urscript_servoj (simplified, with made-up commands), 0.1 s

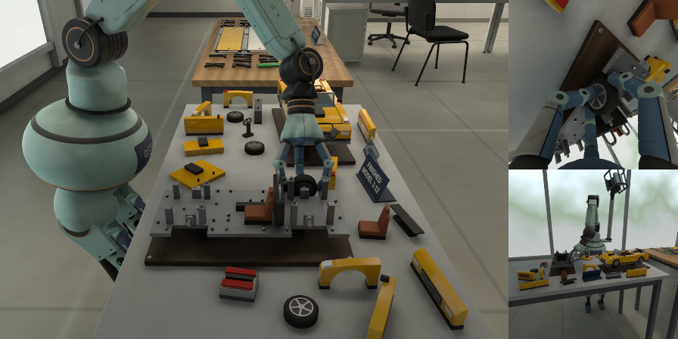R joints 19 38 98 -53 37 112, 479 -308 75, 1 -54 -84, 5 -84 54, 33, tips 0 -4 144, 34 13 146, -31 11 146. Torso joints 278. Base. Camera 398 -1083 550, -2 87 -49, 100 2 0
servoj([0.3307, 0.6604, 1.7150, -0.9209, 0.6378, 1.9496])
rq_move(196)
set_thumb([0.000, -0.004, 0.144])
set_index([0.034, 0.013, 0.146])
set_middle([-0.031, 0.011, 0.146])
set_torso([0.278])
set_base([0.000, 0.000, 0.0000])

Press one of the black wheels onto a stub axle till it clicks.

servoj([0.3285, 0.6589, 1.7167, -0.9271, 0.6405, 1.9573])
rq_move(186)
set_thumb([0.000, -0.011, 0.145])
set_index([0.037, 0.012, 0.145])
set_middle([-0.034, 0.010, 0.145])
